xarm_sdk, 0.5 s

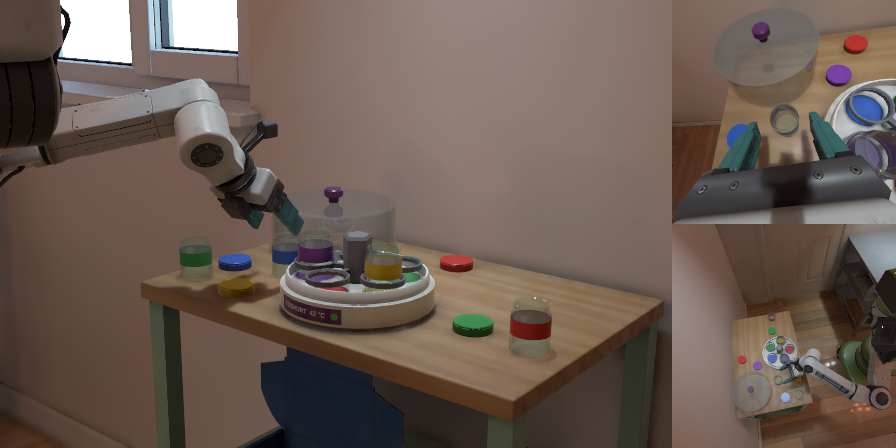R 859 88 99, 72 5 -69, 7 -100 0, 68. Camera -212 -854 469, 77 59 -25, 61 -79 0
arm.set_servo_cartesian([859.0, 88.2, 99.4, 179.6, -46.1, 4.4])
arm.set_gripper_position(615)

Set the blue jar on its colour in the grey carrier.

arm.set_servo_cartesian([860.9, 88.6, 92.3, 179.6, -46.2, 4.4])
